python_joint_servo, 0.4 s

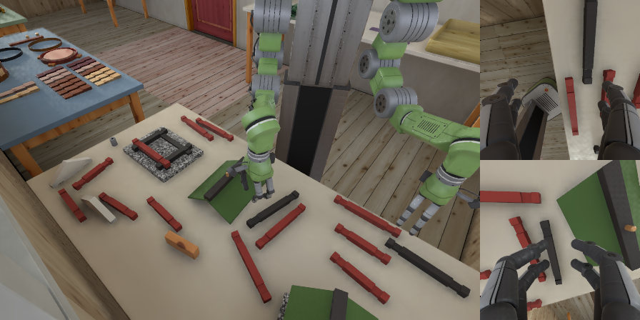R joints -4 -22 83 50 123 144 -92, 481 -174 115, -1 -1 -100, -78 -62 1, 35, tips 18 -25 147, 18 26 147, -18 26 147, -18 -26 147. L joints 15 -22 80 52 123 144 -112, 466 301 110, 0 -1 -100, 77 -64 0, 126, tips 18 74 147, 18 -74 147, -18 -74 147, -18 74 147. Torso joints 718. Base. Camera 1004 -125 756, -70 -13 -70, -19 98 0
right.servo_j([-0.062, -0.376, 1.441, 0.866, 2.141, 2.513, -1.604])
right.gripper.move(0.035)
right.move_thumb(0.018, -0.025, 0.147)
right.move_index(0.018, 0.026, 0.147)
right.move_middle(-0.018, 0.026, 0.147)
right.move_ring(-0.018, -0.026, 0.147)
left.servo_j([0.266, -0.378, 1.405, 0.907, 2.154, 2.511, -1.954])
left.gripper.move(0.126)
left.move_thumb(0.018, 0.074, 0.147)
left.move_index(0.018, -0.074, 0.147)
left.move_middle(-0.018, -0.074, 0.147)
left.move_ring(-0.018, 0.074, 0.147)
torso.move(0.718)
base.move(0.000, 0.000, 0.000)

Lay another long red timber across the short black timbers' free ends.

right.servo_j([-0.253, -0.126, 1.157, 0.776, 2.324, 2.266, -1.465])
left.servo_j([0.266, -0.384, 1.415, 0.901, 2.158, 2.508, -1.952])
